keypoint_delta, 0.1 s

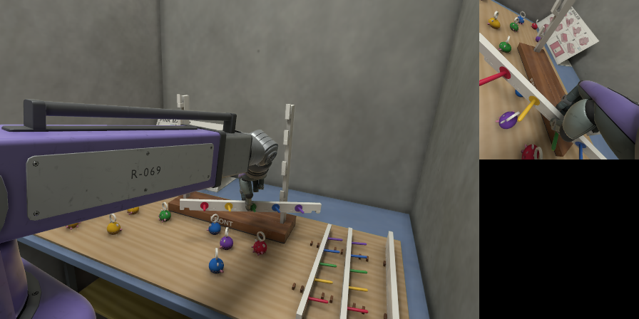R 39 376 770, 8 100 3, -16 -2 99, 6, tips 15 36 122, 22 57 122, 7 56 122, -8 28 64, -17 31 56. Base. Camera 515, 1 30 95, 100 -4 0

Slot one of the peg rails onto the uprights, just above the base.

R470486520499499502508499491t503529485i499486496m498487493r500500499l500500501 B500500500
